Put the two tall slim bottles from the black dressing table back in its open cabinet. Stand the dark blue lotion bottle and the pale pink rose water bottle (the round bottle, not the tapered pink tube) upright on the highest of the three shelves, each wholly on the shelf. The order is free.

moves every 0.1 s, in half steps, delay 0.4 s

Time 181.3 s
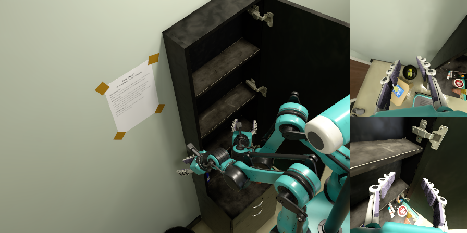C553 R532891517520539590598500478076e564785443 L460866450441574532548500588046e551757368

R503558499e496564502 L503556499e497560505
R503556499e499562502 L503554499e498560503
R503558499e496564502 L503556499e497560505
R501558498e496564502 L503558499e495560504
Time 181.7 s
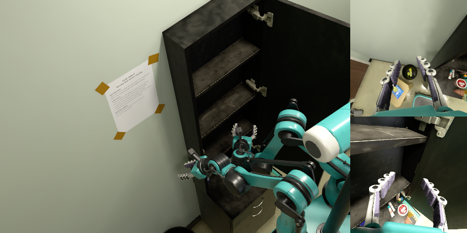C553 R532900517520539590598500478076e564795443 L460876450441574532548500588046e551767368

R501558498e497564501 L503558499e497560505
R501558498e496564502 L503558499e494560506
R503556499e497562501 L503556499e498560503
R503558499e496564502 L504556498e497560505
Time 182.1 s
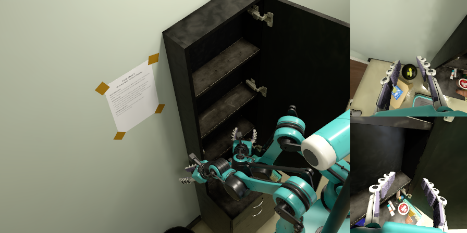C553 R533911517520539590598500478076e564807443 L460886450441574532548500588046e551779368

R503556499e499562502 L504554498e499560502
R503556499e497562501 L503556499e498560503
R503558499e496564502 L503558499e494560506
R503558499e496564502 L503558499e494560506
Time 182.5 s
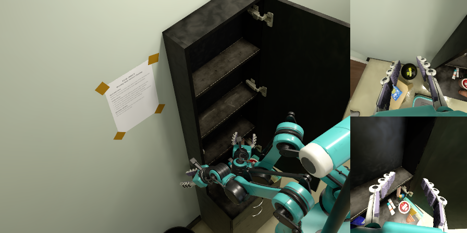C553 R532919517520539590598500478076e563814443 L460895450441574532548500588046e551786368

R503558499e496564502 L503558499e497560505
R503558499e496564502 L503556499e497560505
R503556499e497562501 L503556499e498560503
R503558499e496564502 L503556499e497560505
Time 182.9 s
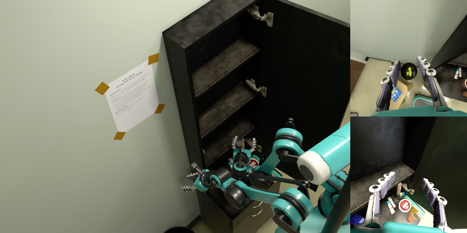C553 R532929517520539590598500478076e564823443 L460904450441574532548500588046e551795368

R503558499e496564502 L503558499e495560504
R503558499e496564502 L503558499e497560505
R503556499e497562501 L503556499e497560505
R501556498e497562501 L501556498e498560503
